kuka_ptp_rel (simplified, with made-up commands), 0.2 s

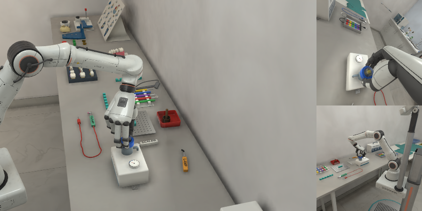R joints 2 32 80 -64 117 101, 596 -129 133, 1 0 -100, -75 -66 -1, 48, tips 22 30 176, 33 99 178, 10 100 178, -15 61 80, -31 59 72. Torso joints 503. Base. Camera 40 -1182 1028, 47 71 -52, 84 -54 3

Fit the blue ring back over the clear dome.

PTP_REL {A1 3.44, A2 6.15, A3 -9.95, A4 -0.31, A5 15.93, A6 6.53}
GRIP(33.2)
